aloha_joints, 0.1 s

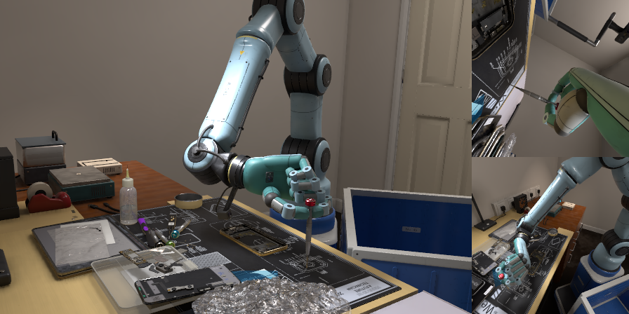R joints -70 3 39 101 -92 -85 -45, 199 601 117, -51 84 -16, -86 -51 5, 0, tips 21 45 127, 22 66 130, 8 53 75, -12 51 66, -26 49 60. Camera 180 1314 361, 21 -96 -21, -98 -21 2
[-1.224, 0.054, 0.679, 1.763, -1.604, -1.476, -0.784, 0.00, 0.021, 0.045, 0.127, 0.022, 0.066, 0.130, 0.008, 0.053, 0.075, -0.012, 0.051, 0.066, -0.026, 0.049, 0.060]

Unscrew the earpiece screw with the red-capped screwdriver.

[-1.227, 0.001, 0.696, 1.821, -1.521, -1.417, -0.811, 0.00, 0.022, 0.050, 0.126, 0.022, 0.062, 0.128, 0.008, 0.053, 0.075, -0.012, 0.051, 0.066, -0.025, 0.049, 0.061]
